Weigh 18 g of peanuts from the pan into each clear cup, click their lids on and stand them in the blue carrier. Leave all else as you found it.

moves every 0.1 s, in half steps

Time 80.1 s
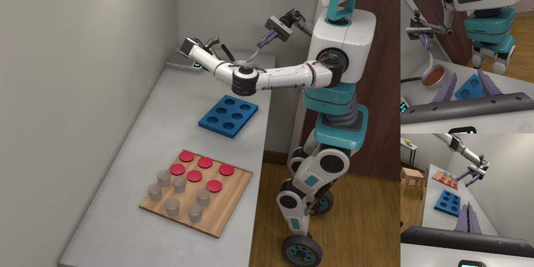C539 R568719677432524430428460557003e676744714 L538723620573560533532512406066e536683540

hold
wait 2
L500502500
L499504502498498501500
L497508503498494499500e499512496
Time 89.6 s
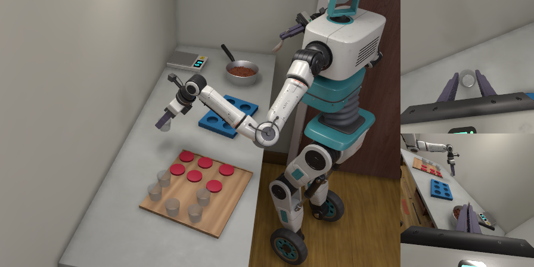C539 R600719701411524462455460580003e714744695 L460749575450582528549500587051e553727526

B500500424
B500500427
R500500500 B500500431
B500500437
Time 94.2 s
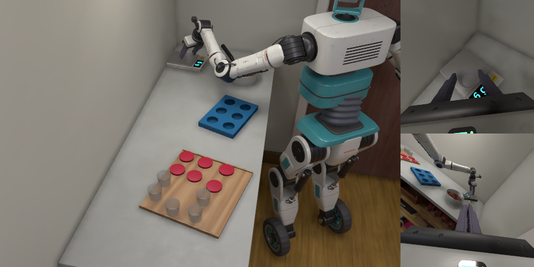C539 R640719712403524499489460591003e742744662 L483760730469582549584500554067e528725629

L500498500
L500488500
L500476500
L502456499
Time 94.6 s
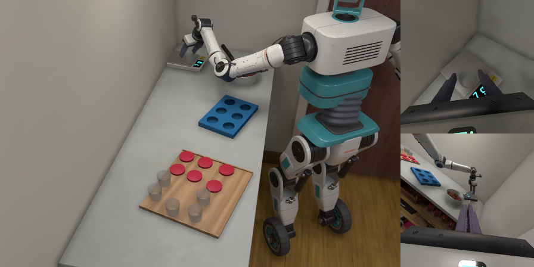C539 R640719712403524499489460591003e742744662 L483758730469582549584500554067e527724629

L507442504498504499475
L528450517493510496500
L552474527486518494460
L567496537483524492460e525478555
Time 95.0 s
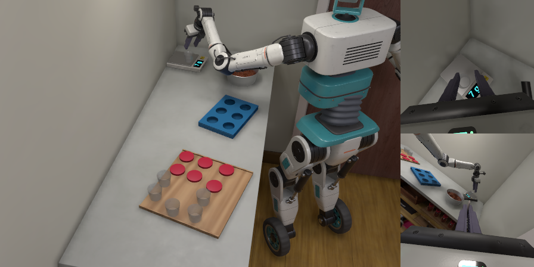C539 R640719712403524499489460591003e742744662 L489748733475585546588500547035e527718635

L569512538483524492465
L559530531486520494500
L539546520491514496500
L519558509
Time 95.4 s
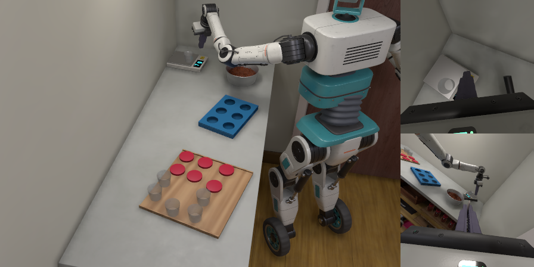C539 R640719712403524499489460591003e742744662 L501753740485590540594501535000e532715644

L505560503499502498500
L500548500
L500530500
L500514500
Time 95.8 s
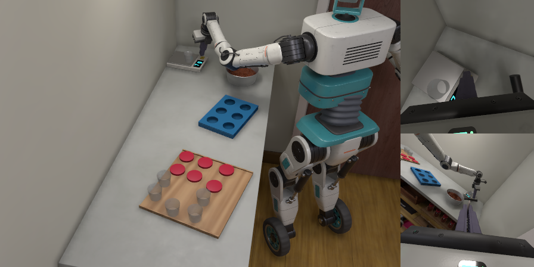C539 R640719712403524499489460591003e742744662 L502765740486591539594500533000e534719644

L500504500
hold
hold
hold
L500502500
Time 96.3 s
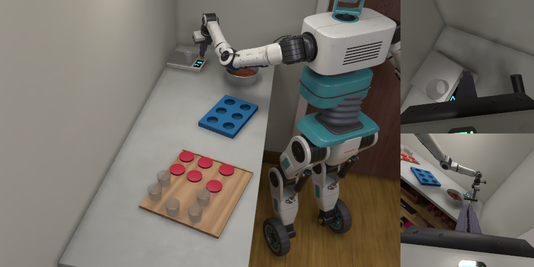C539 R640719712403524499489460591003e742744662 L502765740486591540594500533000e534719643

L500506500
L500510500
L501512502
L500512500
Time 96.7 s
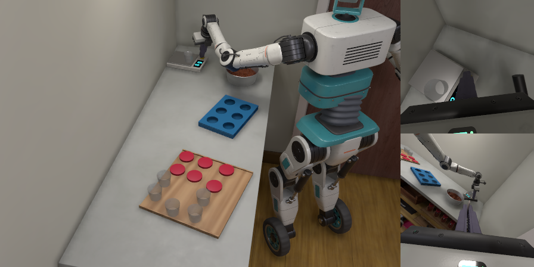C539 R640719712403524499489460591003e742744662 L502767741486591540594500533000e534719643

L500512500
L500514500
L500502500
hold
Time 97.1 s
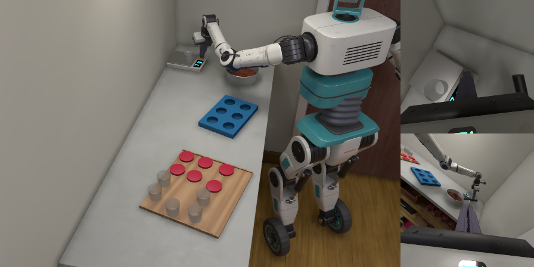C539 R640719712403524499489460591003e742744662 L502767741486591540595500533000e534719643

hold
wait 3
L500496500
L500492500
L500492500
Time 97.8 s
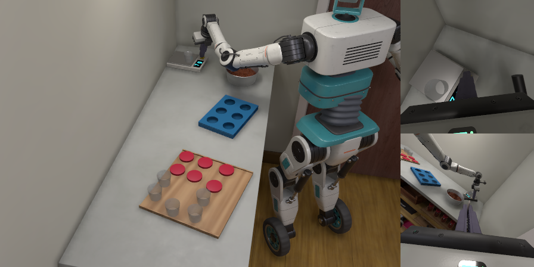C539 R640719712403524499489460591003e742744662 L502766741486591540594500533000e534719643

hold
hold
hold
L498486501
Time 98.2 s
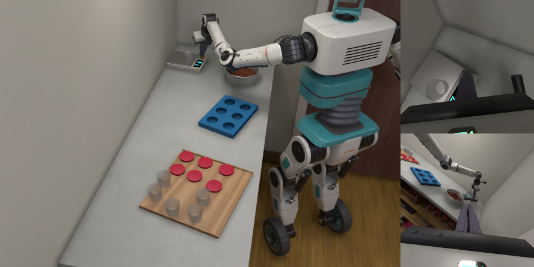C539 R640719712403524499489460591003e742744662 L502766741486591540594500533000e534719643

L500470500
L500444500
L500424500
L500414500
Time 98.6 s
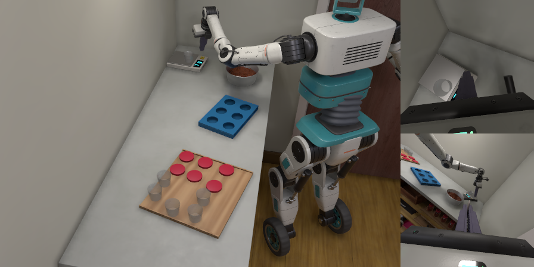C539 R640719712403524499489460591003e742744662 L502757741486591540594500533000e532714645

L500418500
L500440500
L500464500
L500484500
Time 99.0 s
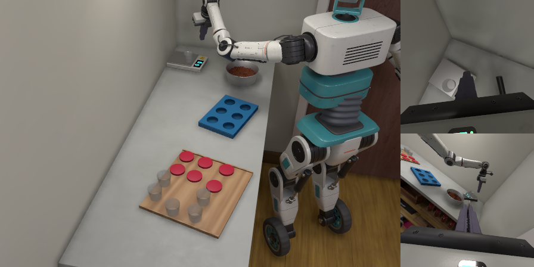C539 R640719712403524499489460591003e742744662 L502741741486591540594500533000e531708647

hold
hold
hold
B500500506
B500500516
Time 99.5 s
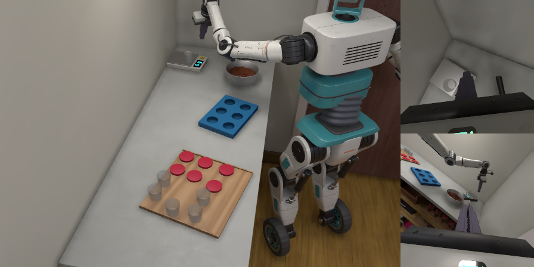C539 R640719712403524499489460591003e742744662 L502740740486591540594500533000e531707646

B500500528
L497500497 B500500538
R498500501 L497500497 B500500548
B500500557
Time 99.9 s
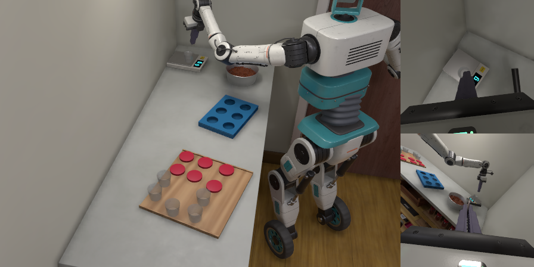C539 R628719711404524488479460589003e735744673 L488740722482591538590500544000e527707633

R498500499 B500500564
L499500498 B500500569
L499500498 B500500574
B500500577
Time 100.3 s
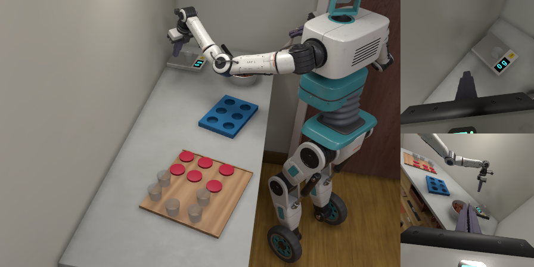C539 R606719704408524468460460583003e720744690 L467740686474591533579500561000e524707607

B500500577
B500500576
B500500573
B500500569
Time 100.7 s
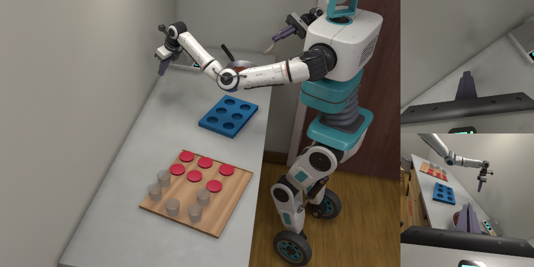C539 R587719694417524449444460573003e699744705 L455740648468591527565500576000e528707579

B500500563
B500500556
B500500548
L501500502 B500500538
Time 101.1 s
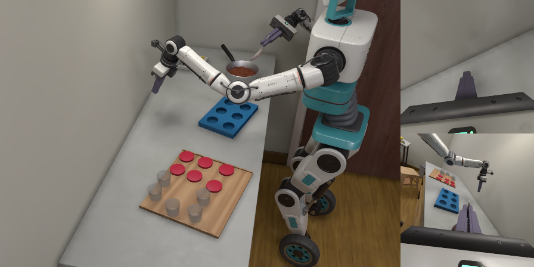C539 R571719680429524434431460560003e681744713 L451740608463591520548500588000e535708558

R501500502 B500500527
B500500516
R503500503 L499500504
hold
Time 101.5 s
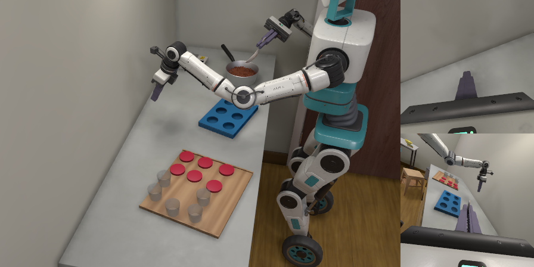C539 R567719676433524430427460556003e675744714 L451740597462591518543500590000e538707552

hold
hold
hold
R495510506497500497500 L500500500
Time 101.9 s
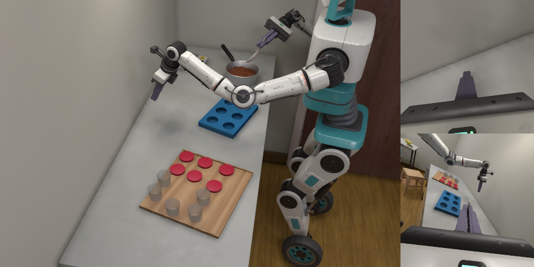C539 R568720676433524430427461556003e676744714 L451740598462591518543500590000e538707553

R489522514496500493500
R481538522493498490500
R479552527493498490500
R485560519496500493500
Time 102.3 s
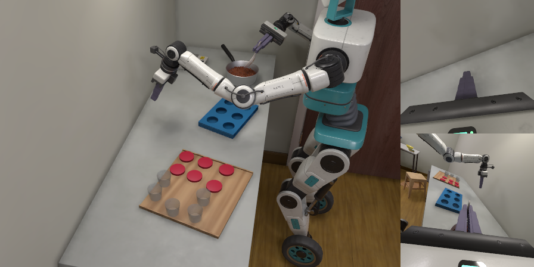C539 R564727681435524428424468557003e673744715 L451740598462591518543500590000e538707553

R492562509
R495554504
R493542504503500503500
R490530507507500508500e495512483
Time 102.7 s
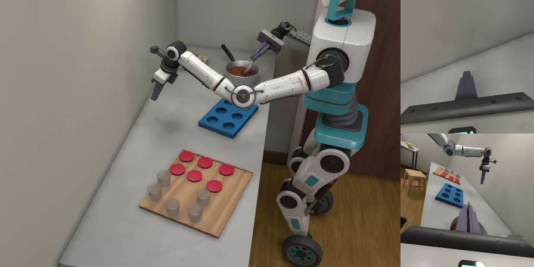C539 R562740682435524428425467557003e675747711 L451740598462591518543500590000e538707553

R487520512510500514500e491512484
R485514513513500515500
R485514513515500516500
R486516510516502518500
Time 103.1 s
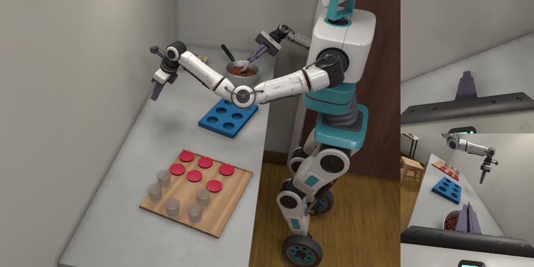C539 R559743684433523430429454553003e673749708 L451740598462591518543500590000e538707553

R493518506514502521500
R507520496517500524500
R519522486522500527500
R522518483520500527500
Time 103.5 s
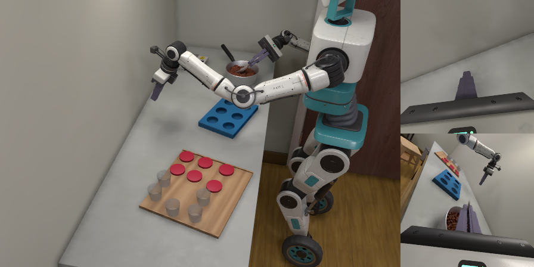C539 R561748683428520434441433545003e677751702 L451740598462591518543500590000e538707553

R517508487517500524500
R510480491510500514500
R505456494504500505500e499498504
R506458492506498507500e501500502
